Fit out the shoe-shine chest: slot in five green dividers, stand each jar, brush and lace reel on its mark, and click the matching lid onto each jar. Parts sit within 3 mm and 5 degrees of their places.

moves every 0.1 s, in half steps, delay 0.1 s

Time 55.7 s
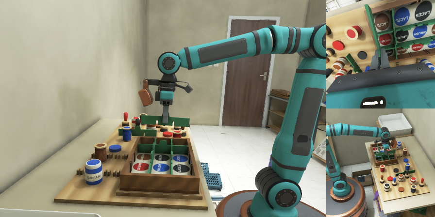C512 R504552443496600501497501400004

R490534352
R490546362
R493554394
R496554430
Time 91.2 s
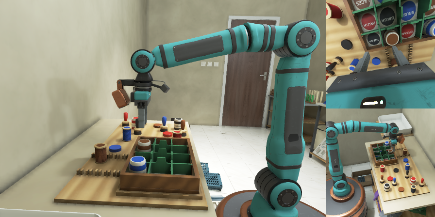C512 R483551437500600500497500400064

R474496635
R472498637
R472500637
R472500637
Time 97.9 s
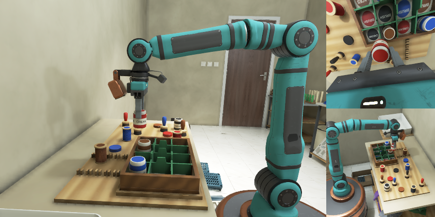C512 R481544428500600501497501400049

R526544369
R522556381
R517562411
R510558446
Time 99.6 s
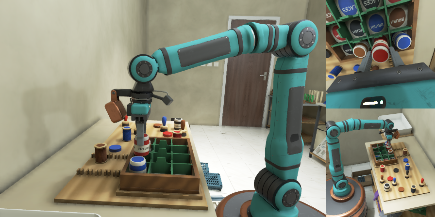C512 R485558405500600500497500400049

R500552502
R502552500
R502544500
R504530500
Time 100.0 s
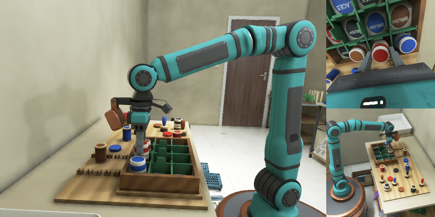C512 R485566405500600500497500400049

R502518502
hold
hold
hold
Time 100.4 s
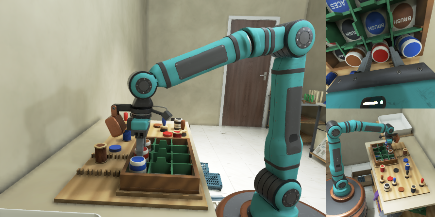C512 R485569405500600500497500400049

R502500500500500500511
hold
hold
hold
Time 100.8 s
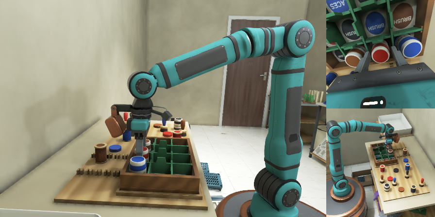C512 R485570405500600500497500400060

R502484500
R502460502
R504430508
R509402524
R518400549
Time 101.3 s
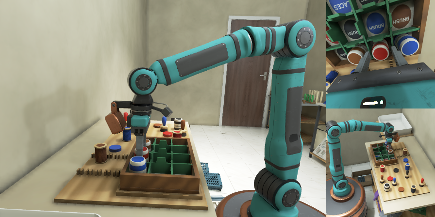C512 R485563406500600500497500400060

R527420581
R535450609500500500504
R542474625
R544488633
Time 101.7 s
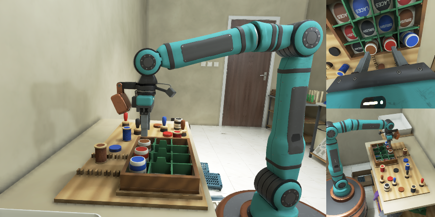C512 R489551418500600500497500400064

R546496635
R544498635
R546500635
R546500635
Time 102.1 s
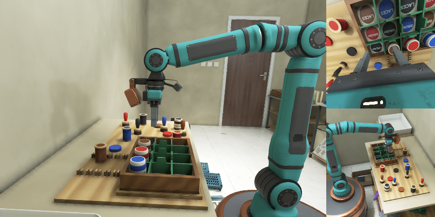C512 R496550440500600499497499400064

R546498635
R544500637
R544498635
R544500635
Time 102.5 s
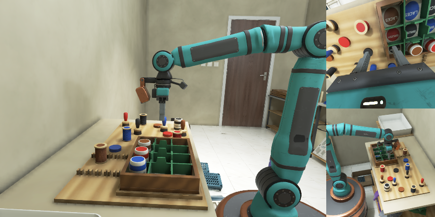C512 R503550461500600499497499400064

R546500635
R546502637
R546502637
R544506635
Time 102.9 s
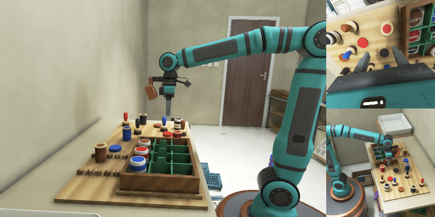C512 R510551483500600499497499400064

R544508635
R544512635
R544516635
R544524633
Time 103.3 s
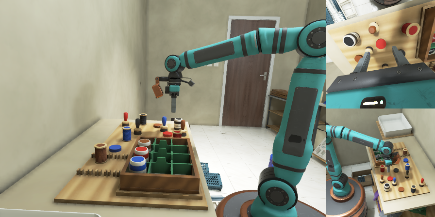C512 R516552501500600499497499400064

R544536629
R537546609
R526550577
R515542546
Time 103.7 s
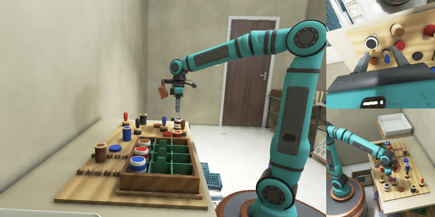C512 R523557522499600499497499400064

hold
hold
hold
hold
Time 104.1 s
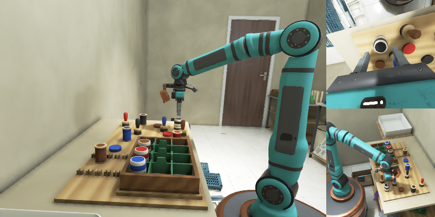C512 R525562528500600500497500400064

hold
hold
R502498498
R502498496
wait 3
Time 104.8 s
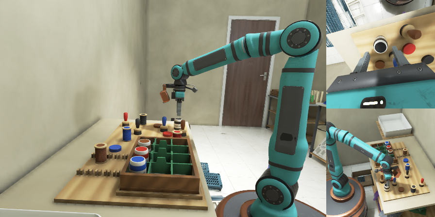C512 R525562528500600500497500400064

hold
R502518500
R502536500
R502556500
R502560498
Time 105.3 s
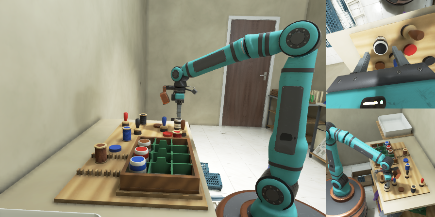C512 R525567528500600500497500400064

R502552498
R502536498
R502518498
hold
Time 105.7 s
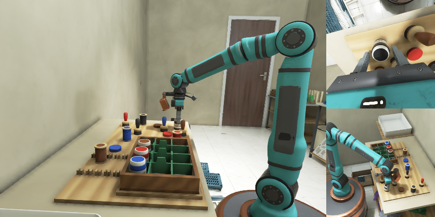C512 R525574528500600500497500400064

hold
R502498500500500500479
hold
hold
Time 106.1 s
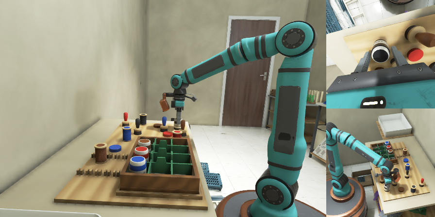C512 R525575528500600500497500400051

hold
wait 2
R502472498
R500442496
R496404484
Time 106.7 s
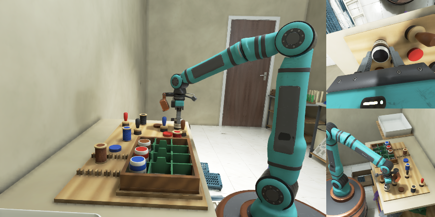C512 R525574528500600500497500400049

R489382468
R478378445
R468388423
R459412399
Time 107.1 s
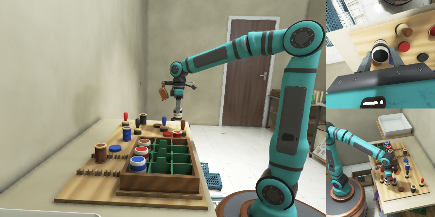C512 R522554521500600500497500400049

R452434383
R448456374
R444472368
R444486366
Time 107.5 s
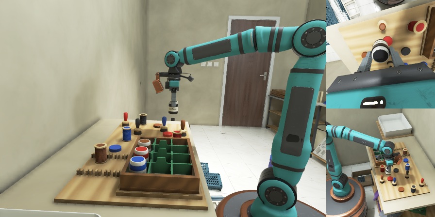C512 R513545502500600501497501400049

R442494364
R442498364
R442500364
R442504364
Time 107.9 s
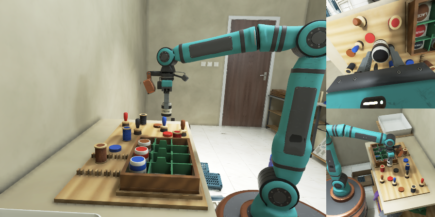C512 R504545480500600501497501400049

R442508364
R442514364
R444520366
R446534370
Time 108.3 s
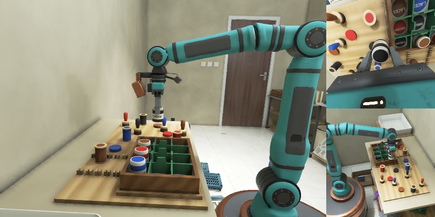C512 R494546459500600501497501400049

R448548380
R461556407
R476554441
R489540470
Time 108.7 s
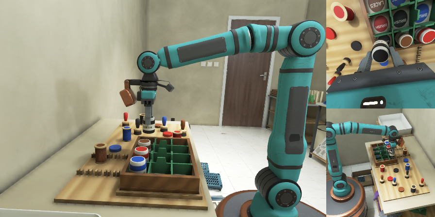C512 R488553444500600500497500400049

hold
hold
hold
hold
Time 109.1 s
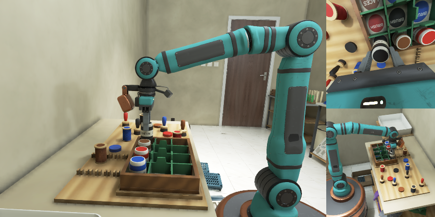C512 R487557441500600500497500400049

R502508500
R502522500
R502540500
R500552500
R502552500
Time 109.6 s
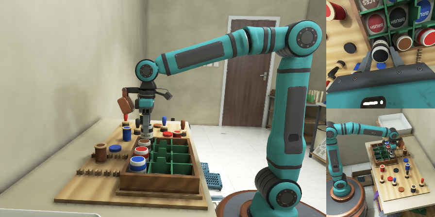C512 R487560441500600500497500400049

R502544500
R502530500
R502516500
R502508500
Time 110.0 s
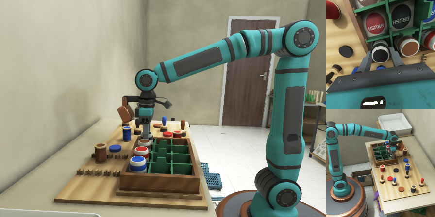C512 R486568441500600500497500400049

hold
hold
R502500500500500500511
hold
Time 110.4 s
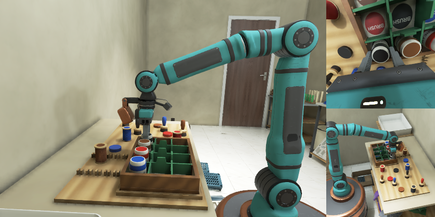C512 R486569441500600500497500400055

hold
hold
R502494500
R502472500
R500442504
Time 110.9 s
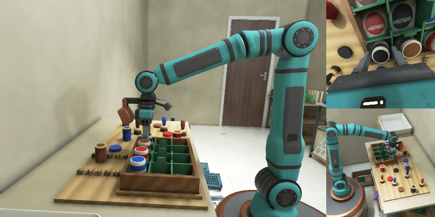C512 R486569441500600500497500400060

R497408516
R491390534
R482402569
R473428601500500500478
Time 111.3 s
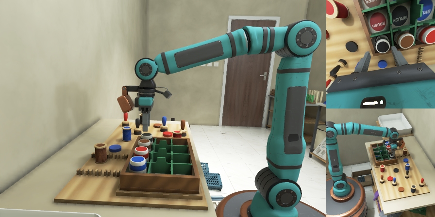C512 R485554446500600500497500400060

R468460625
R464482639
R462492643
R463500645
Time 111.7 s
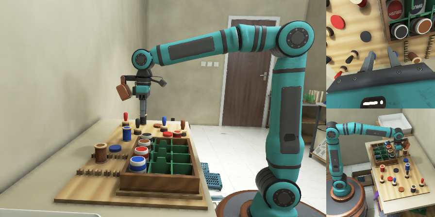C512 R480549464500600499497499400038

R463504643
R463512643
R464526639
R466540631
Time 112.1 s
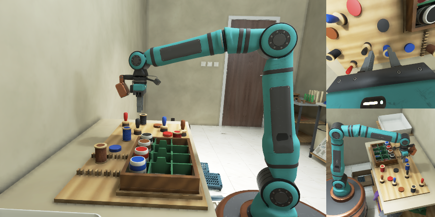C512 R473551489500600499497499400038

R475550599
R484550563
R495536528
hold
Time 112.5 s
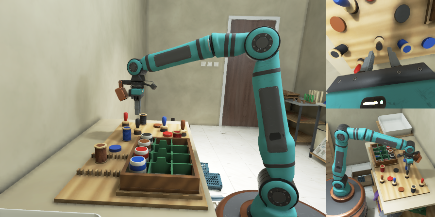C512 R470558502500600499497499400038

hold
hold
hold
R500516498
R502534498
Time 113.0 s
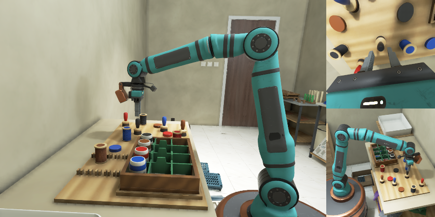C512 R469560503500600500497500400038

R502552500
R502556500
R502548498
R502534498
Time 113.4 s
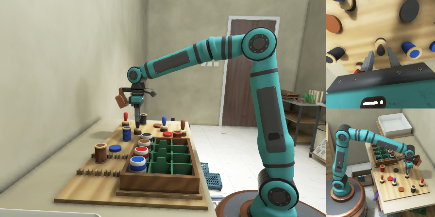C512 R469568503500600500497500400038

hold
hold
hold
R502498498500500500479
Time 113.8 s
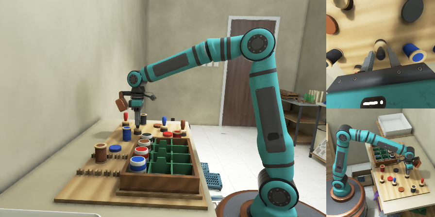C512 R470571503500600500497500400038

hold
hold
hold
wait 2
R502470498
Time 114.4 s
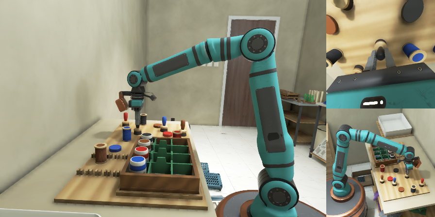C512 R470571503500600500497500400023

R502442494
R509406480
R519386459
R530386433
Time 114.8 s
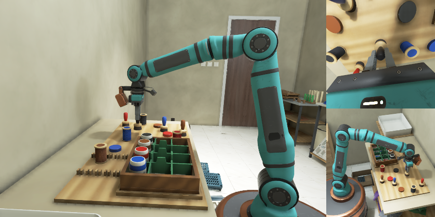C512 R470562502500600500497500400023

R539398409
R549420388
R552440374
R556460366
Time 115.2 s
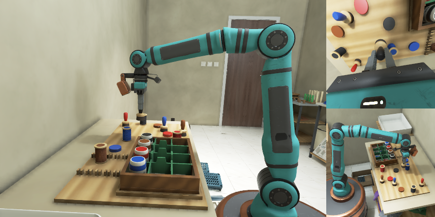C512 R476547487500600500497500400023

R558474364
R560484362
R560492360
R560496360
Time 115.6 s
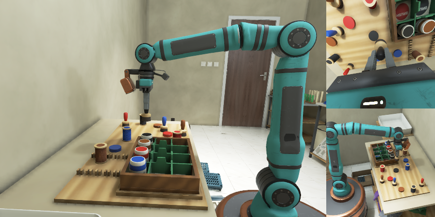C512 R485543466500600500497500400023

R560500360
R560506360
R560514362
R558530366
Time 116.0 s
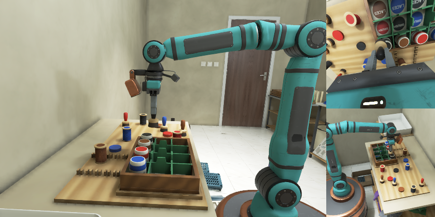C512 R495543441500600500497500400023

R554542376
R541552405
R526552439
R513538472
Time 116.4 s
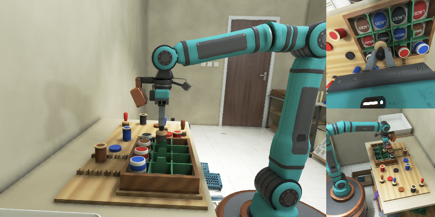C512 R502551424500600500497500400023

R506520490
hold
hold
hold
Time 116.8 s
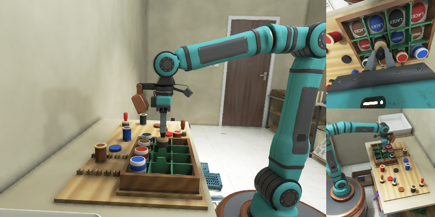C512 R503554422500600500497500400023

R500510500
R500522500
R500540500
R502552500
R502552500
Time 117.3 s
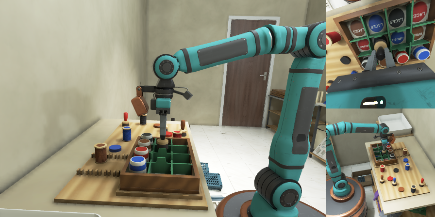C512 R503558422500600500497500400023

R502546500
R502530500
R502520500
hold
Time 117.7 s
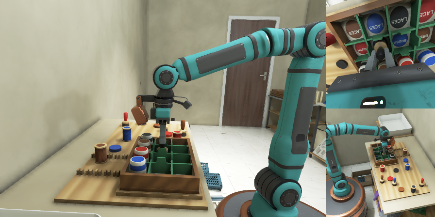C512 R503565422500600500497500400023

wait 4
R502500502
hold
hold
R502500502500500500511
hold
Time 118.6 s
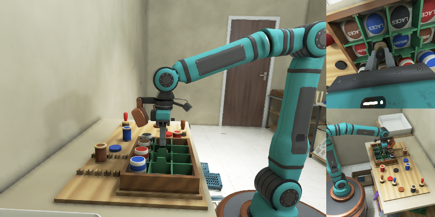C512 R503566422500600500497500400026

hold
hold
R502484500
R502458500
R502424506
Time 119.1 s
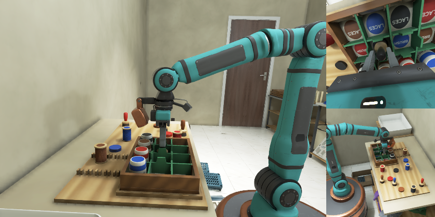C512 R503566423500600500497500400034

R506392514
R515392540
R526414573
R537448607
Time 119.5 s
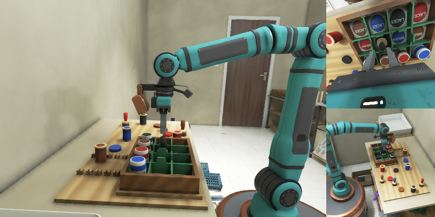C512 R504550426500600500497500400034

R544476629
R546488637502500500504
R548496641
R548500641
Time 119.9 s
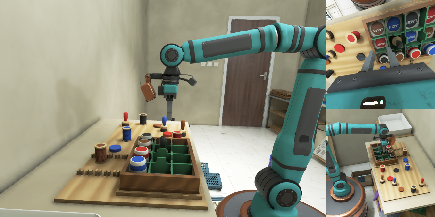C512 R510545446500600499497499400038

R548500641
R549502641
R549506641
R548512641
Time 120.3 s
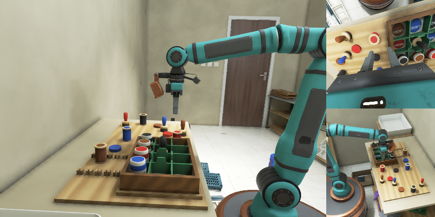C512 R518546468500600499497499400038

R548518641
R546532637
R546548631
R537560607
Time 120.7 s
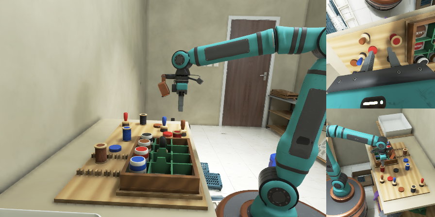C512 R525549490500600499497499400038

R526564573
R515552540
R509532516
hold
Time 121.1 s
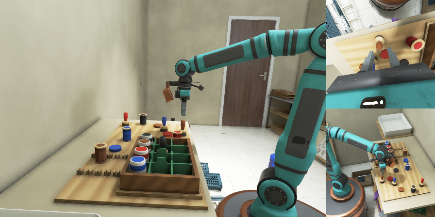C512 R529558502500600500497500400038

hold
hold
hold
R500516498
R498534498
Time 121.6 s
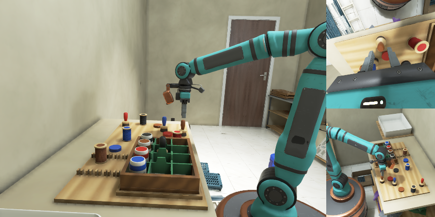C512 R529560502500600500497500400038

R498552500
R500556500
R502548500
R502534498
